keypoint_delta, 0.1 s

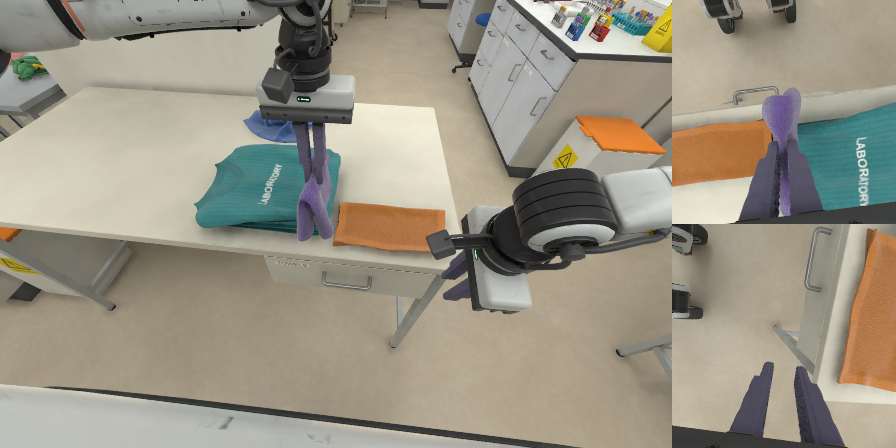R 203 428 202, 2 98 19, 10 -19 98, 26. L -39 319 367, 0 100 0, -99 0 11, 10. Base. Head 6 52. Camera 1364, 0 78 62, 100 0 0

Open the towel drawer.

R473517509500501504500499503 L458497501503500498494500499 B500500500
